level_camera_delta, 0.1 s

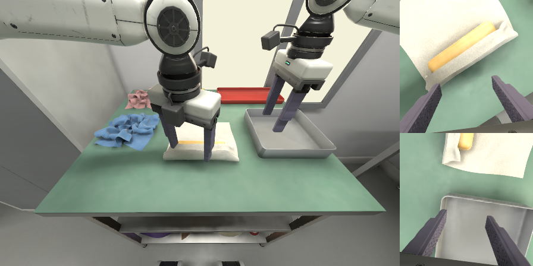R 215 237 317, 0 100 0, 0 0 100, 70. L -26 271 229, 3 100 6, 89 0 -45, 91. Base. Head 0 43. Camera 356, 0 68 73, 100 0 0

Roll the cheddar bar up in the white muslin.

L508506493506485500505 B500500500
